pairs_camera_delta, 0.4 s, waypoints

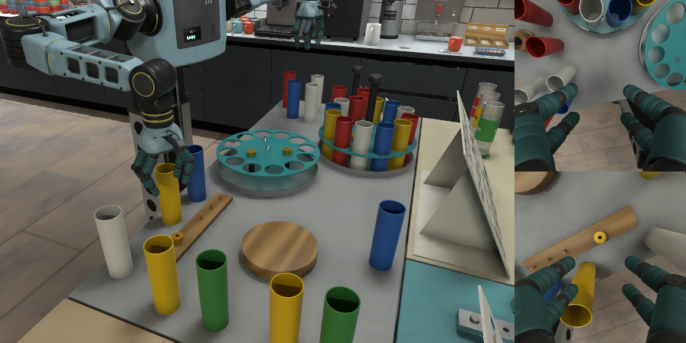R -195 20 821, -1 87 50, -77 32 -56, 54, tips 18 -35 131, 19 35 131, -19 35 131, -19 -35 131. L 169 -427 1277, 0 87 50, -61 39 -69, 50, tips 19 33 131, 19 -33 131, -19 -33 131, -19 33 131. Base. Camera 593, 0 -87 -50

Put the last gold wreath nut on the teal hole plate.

R: position x=+0 y=+78 z=+45 rotation rx=-0.3 ry=-0.3 rz=-0.6 grip=-1 thumb thumb_x=+1 thumb_y=-1 thumb_z=+0 index index_x=+0 index_y=+0 index_z=+0 middle middle_x=+0 middle_y=+1 middle_z=+0 ring ring_x=+0 ring_y=+0 ring_z=+0 | L: position x=+0 y=+0 z=+0 grip=+1 thumb thumb_x=+0 thumb_y=+0 thumb_z=+0 index index_x=+0 index_y=+0 index_z=+0 middle middle_x=+0 middle_y=+0 middle_z=-1 ring ring_x=+0 ring_y=+0 ring_z=+0 | base forward=+0 left=+0 turn_left=+0.0
